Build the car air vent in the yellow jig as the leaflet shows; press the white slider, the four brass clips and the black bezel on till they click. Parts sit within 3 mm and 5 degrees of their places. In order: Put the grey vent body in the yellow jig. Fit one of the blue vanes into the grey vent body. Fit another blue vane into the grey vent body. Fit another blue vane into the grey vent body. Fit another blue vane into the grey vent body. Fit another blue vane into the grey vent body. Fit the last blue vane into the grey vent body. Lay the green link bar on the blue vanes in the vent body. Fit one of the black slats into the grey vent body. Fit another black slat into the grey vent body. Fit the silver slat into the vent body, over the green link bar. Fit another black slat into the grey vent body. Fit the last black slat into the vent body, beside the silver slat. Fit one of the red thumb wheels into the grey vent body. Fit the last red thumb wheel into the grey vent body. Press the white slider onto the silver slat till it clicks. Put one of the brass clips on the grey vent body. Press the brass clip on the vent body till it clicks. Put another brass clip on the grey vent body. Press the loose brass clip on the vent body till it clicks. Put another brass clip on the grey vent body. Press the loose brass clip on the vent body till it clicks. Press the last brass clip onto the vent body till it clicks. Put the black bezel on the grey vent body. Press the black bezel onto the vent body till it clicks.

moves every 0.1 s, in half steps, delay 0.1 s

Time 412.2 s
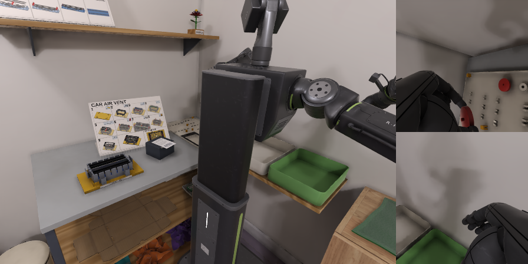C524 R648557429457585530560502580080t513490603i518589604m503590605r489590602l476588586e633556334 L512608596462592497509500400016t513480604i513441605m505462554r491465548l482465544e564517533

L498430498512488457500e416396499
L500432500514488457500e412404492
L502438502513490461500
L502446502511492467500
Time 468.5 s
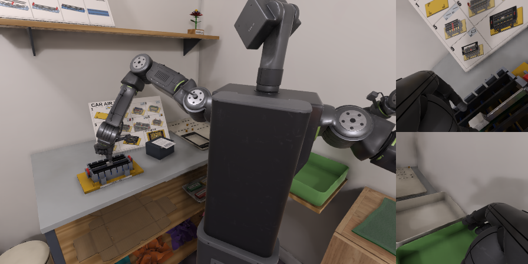C524 R636570423449585511523502597080t513490603i518589604m503590605r489590602l476588586e660568330 L400623446496600506565508425015t512482605i512444605m506464562r492466555l482467550e445527461

hold
hold
hold
L504480514
L510460532500502500500
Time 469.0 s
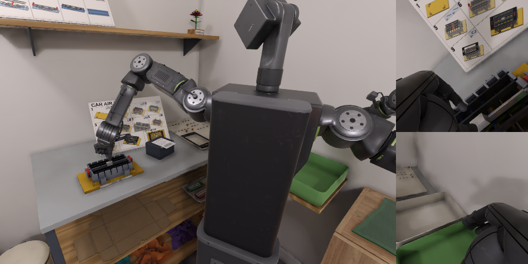C524 R636570423449585511523502597080t513490603i518589604m503590605r489590602l476588586e660568329 L400623446496600506565508425011t513477605i512444605m506464562r492467555l482467550e446527461

L516436556499512502500
L521420575499526502500
L526410587498538504500e574436528
L529406595498542504500e576436522
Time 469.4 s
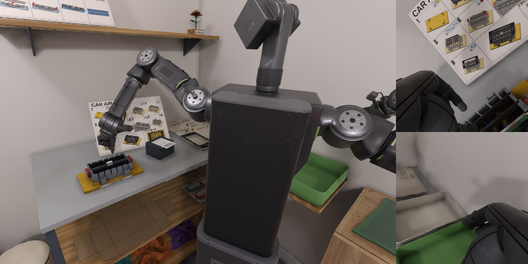C524 R636570423449585511524502597080t513490603i518589604m503590605r489590602l476588586e660568329 L403614454495600506561508421011t513477605i512444605m506464562r492467555l482467550e453520466

L530404597500544504500
L528404596501546503500
L527406594499544502500
L525412586499542502500
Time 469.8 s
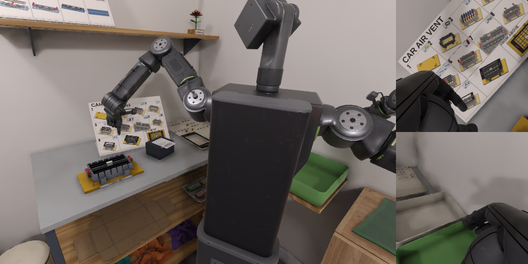C524 R636570423449585511523502597080t513490603i518589604m503590605r489590602l476588586e660568329 L408596472495600507535508407011t513477605i512444605m506464562r492467555l482467550e469508470

L522430570499534502500
L517450550500524500500e525472491
L508470527502514501500e509478487
Le502484488
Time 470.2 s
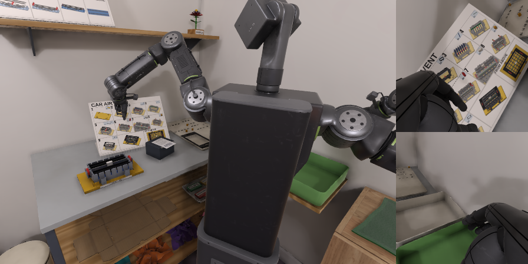C524 R637570423449585511523502597080t513490603i518589604m503590605r489590602l476588586e660568329 L411586483495600506518507402011t513477605i512444605m506464562r492467555l482467550e475504471

L499494502
hold
hold
hold
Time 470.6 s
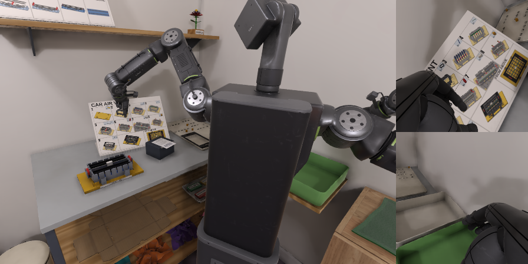C524 R636570423449585511524502597080t513490603i518589604m503590605r489590602l476588586e660568329 L412584485495600507516508402011t513477605i512444605m506464562r492467555l482467550e475503469

B502501496
B509506486
B518512471
B527517457
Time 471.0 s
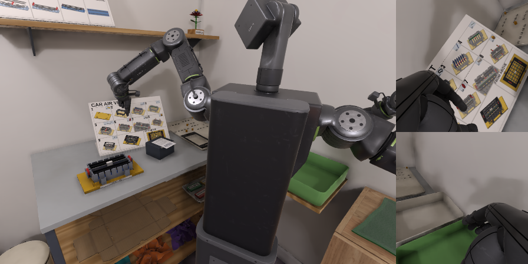C524 R638570422449585514528501596080t513490603i518589604m503590605r489590602l476588586e657568329 L416583494495600508511509401011t513477605i512444605m506464562r492467555l482467550e479503477

B535520445
B541523436
B544525431
B545526430
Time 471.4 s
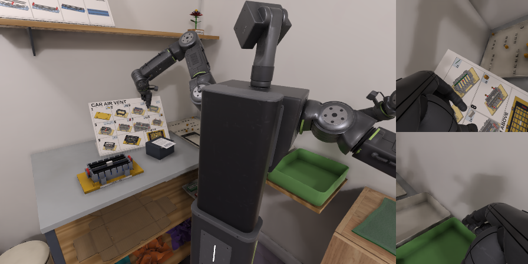C524 R643570424453585522545502589080t513490603i518589604m503590605r489590602l476588586e645568328 L439584537497600508493508401011t513477605i512444605m506464562r492467555l482467550e497503506

B544525432
B539522438
B533519448
B525515460
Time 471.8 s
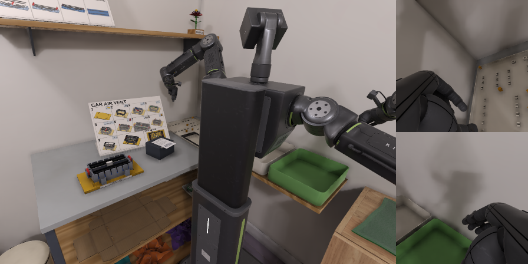C524 R649570425457585530560502580080t513490603i518589604m503590605r489590602l476588586e635568329 L467584571498600509476508403011t513477605i512444605m506464562r492467555l482467550e516503527

B516510474
B507504489
hold
hold
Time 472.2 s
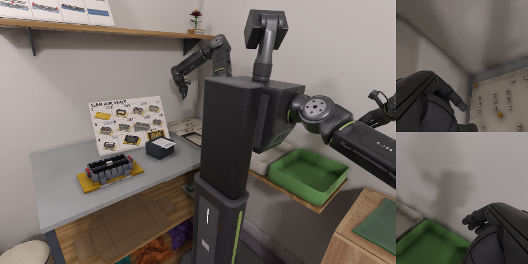C524 R651570425459585533565502576080t513490603i518589604m503590605r489590602l476588586e629569330 L478584581498600509470508405011t513477605i512444605m506464562r492467555l482467550e528502538

hold
hold
hold
hold
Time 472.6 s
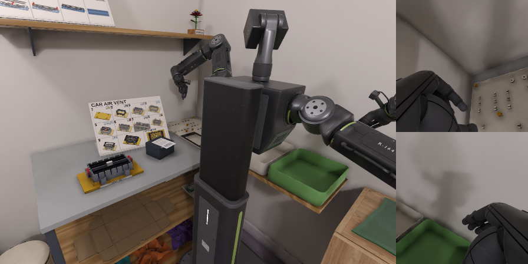C524 R651570424459585533565502576080t513490603i518589604m503590605r489590602l476588586e630568330 L478584581499600509470508405011t513477605i512444605m506464562r492467555l482467550e528503538

hold
hold
R498502498 L498502498
R500514498e500514500 L500514498e500514500
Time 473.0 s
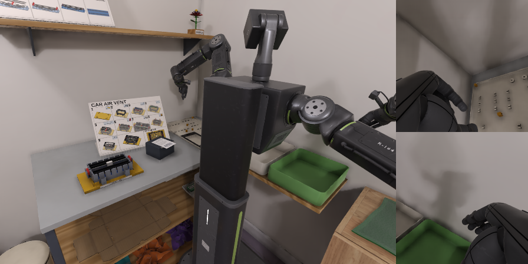C524 R651570424459585533565502576080t513490603i518589604m503590605r489590602l476588586e630568330 L478584581499600509470508405011t513477605i512444605m506464562r492467555l482467550e528503538

R498528498e500530500 L500528500e500530500
R498546498e500546500 L498546498e500546500
R498558498e498556500 L498558498e498556502
R500564498e496560500 L498564498e496560504
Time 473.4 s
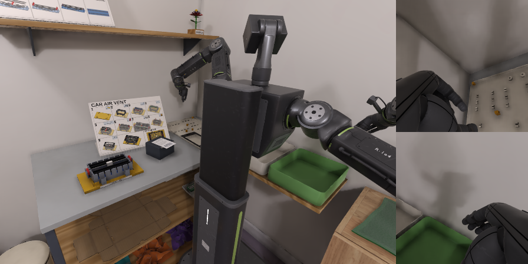C524 R651575424459585533565502576080t513490603i518589604m503590605r489590602l476588586e629573330 L478589581499600509470508405011t513477605i512444605m506464562r492467555l482467550e528507538

R500560500e498556500 L498560498e498556502
R498554500e500552500 L498554498e500554500
R498554498e500554500 L500552498e500554500
R498554498e500554500 L500552498e500554500
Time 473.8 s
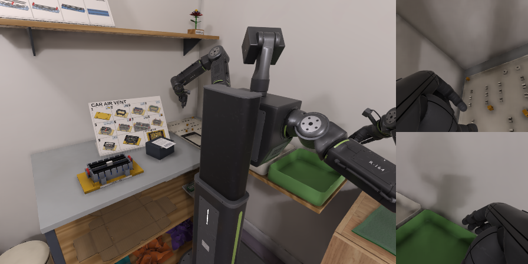C524 R651587424459585533565502576080t513490603i518589604m503590605r489590602l476588586e629584330 L478601581499600509470508405011t513477605i512444605m506464562r492467555l482467550e527519538

R500552498e500554500 L500552498e500554500
R498550498e500552500 L498552498e500552500
R498550498e500552500 L498550498e500552500
R498544498e504548500 L498542500e502548498
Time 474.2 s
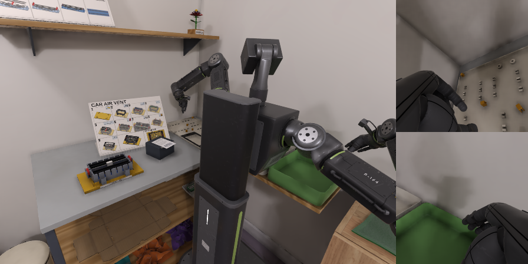C524 R651595424459585533565502576080t513490603i518589604m503590605r489590602l476588586e629591330 L478609581499600509470508405011t513477605i512444605m506464562r492467555l482467550e527525538

R500530498e506538502 L498530500e504538496
R500514498
L500504498
hold
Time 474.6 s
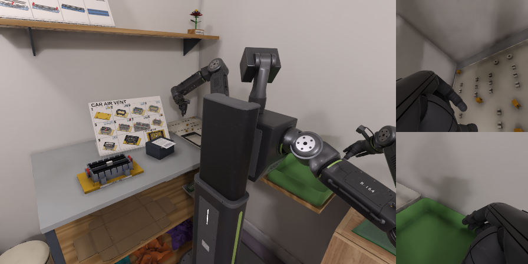C524 R651600424459585533565502576080t513490603i518589604m503590605r489590602l476588586e630598330 L478613581498600509470508405011t513477605i512444605m506464562r492467555l482467550e528532538

hold
hold
L504506520504502504500
L509510544506504508500
L514518574510508514500
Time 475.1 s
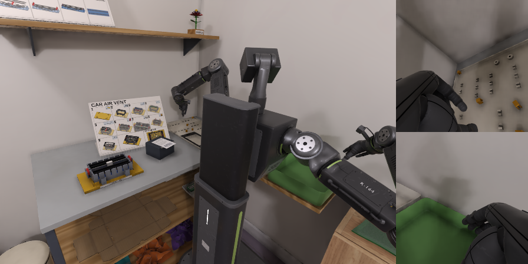C524 R651600424459585533565502576080t513490603i518589604m503590605r489590602l476588586e630598330 L479614583497599510469509405011t513477605i512444605m506464562r492467555l482467550e528532538

L520522598514512516500
L524526615518514520500
L527528623518514522500e507544526
L527530623520514522500
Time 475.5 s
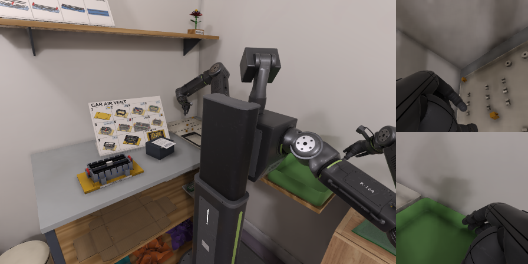C524 R651600424459585533565502576080t513490603i518589604m503590605r489590602l476588586e630598330 L482618599488598517462512408011t513477605i512444605m506464562r492467555l482467550e530538542

L527530625520514522500
L525530625520512522500
L525532625520512520500
L527534623518512520500e485576528
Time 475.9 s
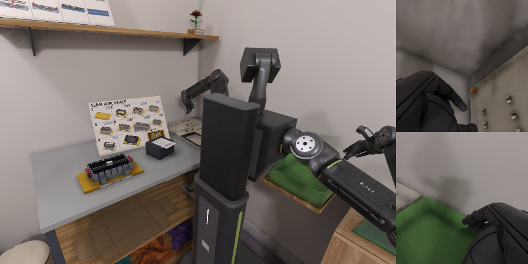C524 R651600424459585533565502576080t513490603i518589604m503590605r489590602l476588586e630598330 L486624624477593529452515414011t513477605i512444605m506464562r492467555l482467550e530551548

L527534621518512520500e477584528
L524532613518512518500e472586521
L520532598516510514500
L514532574512506510500
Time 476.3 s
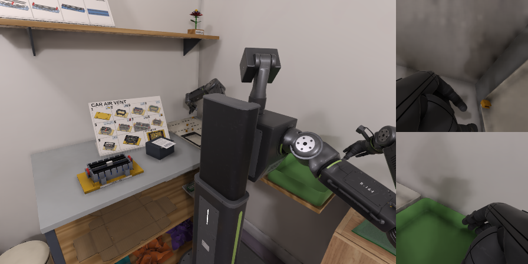C524 R651600424459585533565502576080t513490603i518589604m503590605r489590602l476588586e630599330 L490629641470588537445516418011t513477605i512444605m506464562r492467555l482467550e527561551

L511530552
L505520530
hold
hold
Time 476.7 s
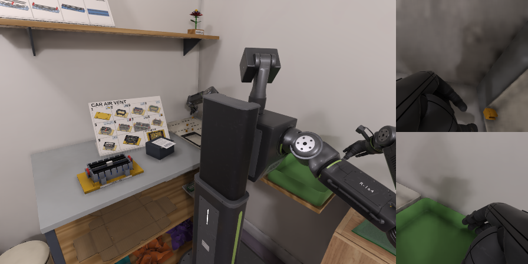C524 R651600424459585533565502576080t513490603i518589604m503590605r489590602l476588586e630598330 L492634650468585541443517419011t513477605i512444605m506464562r492467555l482467550e523574553

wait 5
L500496498
hold
hold
hold
L504514498500496500500
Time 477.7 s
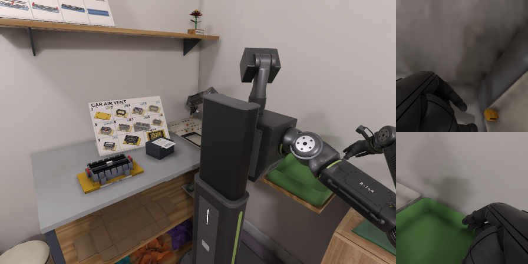C524 R651600424459585533565502576080t513490603i518589604m503590605r489590602l476588586e630598330 L492634651468585541443517419011t513477605i512444605m506464562r492467555l482467550e522575553

L508530498500494500500
L510538498e514534502
Re502504500 L506536498e512540500
L502524498
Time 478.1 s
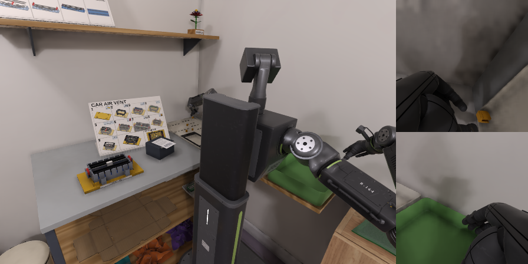C524 R651600424459585533565502576080t513490603i518589604m503590605r489590602l476588586e630599330 L493638651467585540445517418011t513477605i512444605m506464562r492467555l482467550e523577553

L500512498
hold
hold
hold
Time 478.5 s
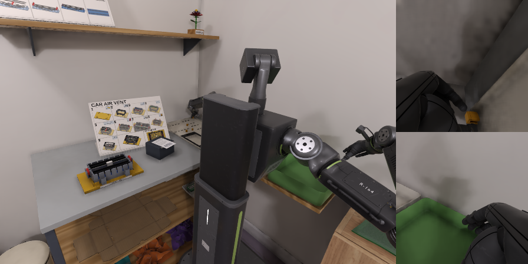C524 R651600424459585533565502576080t513490603i518589604m503590605r489590602l476588586e630599330 L493641651467585540446517418011t513477605i512444605m506464562r492467555l482467550e524581553

Lt500496500i501505500
hold
Lt500496500i501505500
Lt500496500i501505500
Lt500496500i500505500
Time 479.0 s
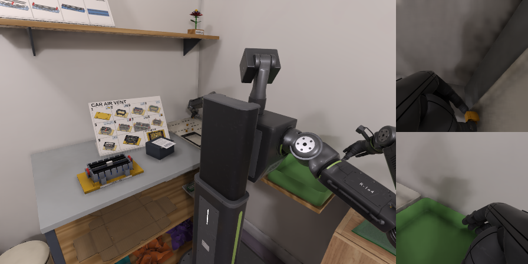C524 R651600424459585533565502576080t513490603i518589604m503590605r489590602l476588586e630599330 L493641651467585540445517418005t513474605i513448605m506464562r492467555l482467550e524581553

Lt500495500i500506500
Lt500498499i500504499
Lt500493498i501508497m500500499r500499498l500500499
Lm500500497r500500497l501500498
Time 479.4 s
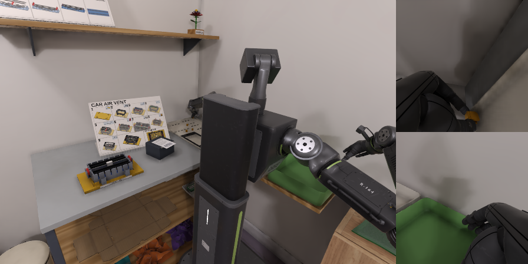C524 R651600424459585533565502576080t513490603i518589604m503590605r489590602l476588586e630599330 L493641651467585540445517418003t513472605i513450606m506463562r492467555l482467550e524581553

Lt501495498i501505498
Lm500500497r500500498l500500498
Lt501496499m500500498r500499498l500500498
hold
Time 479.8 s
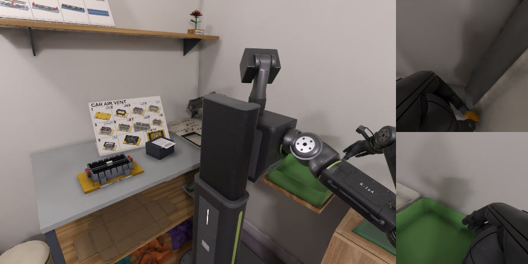C524 R651600424459585533565502576080t513490603i518589604m503590605r489590602l476588586e630599330 L493641651467585540445517418002t513472604i513450606m506463559r492466552l482467548e524581553

hold
L498480498
L498462498
L500450498
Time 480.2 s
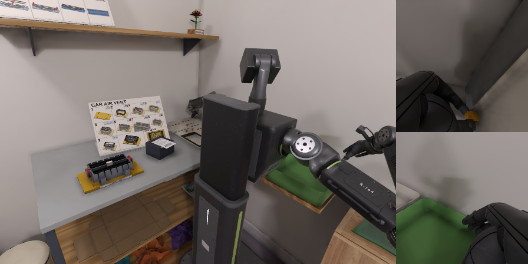C524 R651600424459585533565502576080t513490603i518589604m503590605r489590602l476588586e630599330 L493641651467585540445517418002t513472605i513451605m506463558r492466551l482467547e524581553

L500452496
L500464498
hold
hold
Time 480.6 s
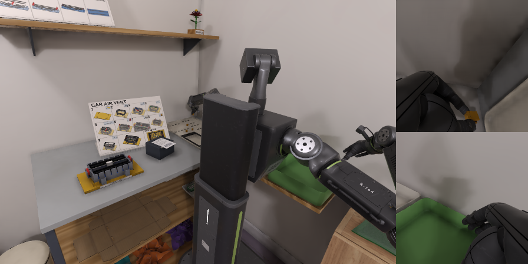C524 R651600424459585533565502576080t513490603i518589604m503590605r489590602l476588586e630599330 L493633651467585540445517418002t513472605i513451605m506463558r492466551l482467547e526576553

hold
L500498498
hold
L498488488
L495472474
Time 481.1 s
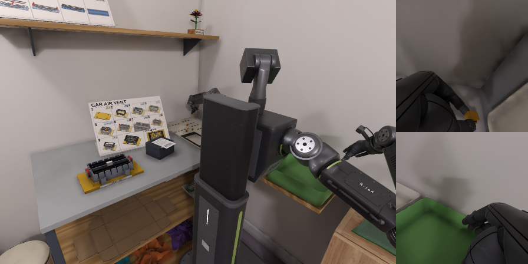C524 R651600424459585533565502576080t513490603i518589604m503590605r489590602l476588586e630599330 L493633651467585540445517418002t513472605i513451605m506463558r492466551l482467547e526576553

L489462452504492500500e540434493
L482464430508482502500
L476472409512470504500
L470480395516462506500t501494498m500500499l500499499
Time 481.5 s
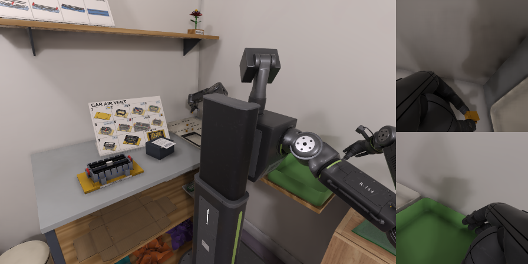C524 R651600424459585533565502576080t513490603i518589604m503590605r489590602l476588586e630599330 L490627641463583541452521415002t513472605i513451605m506463558r492466551l482467547e535564551

L466486389518456508500t501493498i501506498r500500499
L464488385518454508500t501492498i501507498m500500498e599494472
L464488387518454508500i501508498r500499498l500499499e593510472
L466488387518454508500m500500498e585518472
